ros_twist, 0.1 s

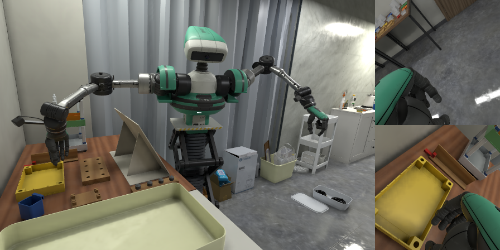R 293 -673 126, 13 4 -99, -93 -33 -14, 26, tips 15 27 124, 21 67 125, 4 67 125, -12 68 122, -28 70 109. L 341 534 205, 0 -1 -100, -91 -40 0, 11, tips 15 -28 124, 16 -65 125, 6 -43 74, -10 -41 66, -21 -39 60. Base. Camera 1135 -388 479, -93 27 -25, 27 96 4

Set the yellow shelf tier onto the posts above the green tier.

right_twist: {linear: {x: -0.041, y: -0.021, z: -0.044}, angular: {x: 0.03, y: -0.05, z: -0.72}}
right_gripper: {position: 0.025}
right_thumb: {thumb_x: 0.000, thumb_y: 0.000, thumb_z: 0.000}
right_index: {index_x: 0.000, index_y: 0.000, index_z: 0.000}
right_middle: {middle_x: 0.000, middle_y: 0.000, middle_z: 0.000}
right_ring: {ring_x: 0.000, ring_y: 0.000, ring_z: 0.000}
right_little: {little_x: 0.000, little_y: 0.000, little_z: 0.000}
left_twist: {linear: {x: 0.000, y: 0.000, z: 0.000}, angular: {x: 0.00, y: 0.00, z: 0.00}}
left_gripper: {position: 0.012}
left_thumb: {thumb_x: 0.000, thumb_y: 0.000, thumb_z: 0.000}
left_index: {index_x: 0.000, index_y: 0.000, index_z: 0.000}
left_middle: {middle_x: 0.000, middle_y: 0.000, middle_z: 0.000}
left_ring: {ring_x: 0.000, ring_y: 0.000, ring_z: 0.000}
left_little: {little_x: 0.000, little_y: 0.000, little_z: 0.000}
cmd_vel: {linear: {x: 0.000, y: 0.000}, angular: {z: 0.00}}
